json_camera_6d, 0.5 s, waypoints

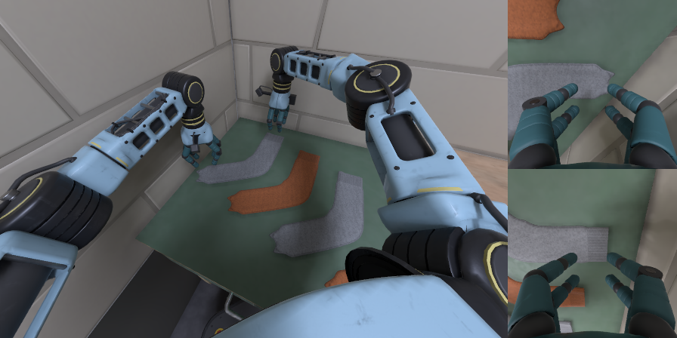R 92 -177 680, 0 66 75, 38 -70 61, 40, tips 19 -28 131, 19 28 131, -19 28 131, -19 -28 131. L -156 -34 556, 0 66 76, -98 14 -12, 40, tips 19 28 131, 19 -28 131, -19 -28 131, -19 28 131. Base. Head -24 49. Camera 626, 0 -66 -76
{"right": {"position": [0.092, -0.177, 0.680], "rotation": [-0.923, -0.288, 0.254, 0.384, -0.695, 0.608], "gripper": 0.040, "thumb": [0.019, -0.028, 0.131], "index": [0.019, 0.028, 0.131], "middle": [-0.019, 0.028, 0.131], "ring": [-0.019, -0.028, 0.131]}, "left": {"position": [-0.156, -0.034, 0.556], "rotation": [0.178, 0.743, -0.645, -0.984, 0.135, -0.116], "gripper": 0.040, "thumb": [0.019, 0.028, 0.131], "index": [0.019, -0.028, 0.131], "middle": [-0.019, -0.028, 0.131], "ring": [-0.019, 0.028, 0.131]}, "base": [0.000, 0.000, 0.000], "head": [-0.420, 0.852]}

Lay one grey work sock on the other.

{"right": {"position": [0.082, -0.130, 0.735], "rotation": [-0.921, -0.293, 0.255, 0.389, -0.695, 0.605], "gripper": 0.040, "thumb": [0.019, -0.029, 0.131], "index": [0.019, 0.028, 0.131], "middle": [-0.019, 0.028, 0.131], "ring": [-0.019, -0.028, 0.131]}, "left": {"position": [-0.155, 0.015, 0.610], "rotation": [0.178, 0.742, -0.646, -0.984, 0.135, -0.116], "gripper": 0.040, "thumb": [0.019, 0.028, 0.131], "index": [0.019, -0.028, 0.132], "middle": [-0.019, -0.028, 0.132], "ring": [-0.019, 0.028, 0.132]}, "base": [0.000, 0.000, 0.000], "head": [-0.419, 0.852]}
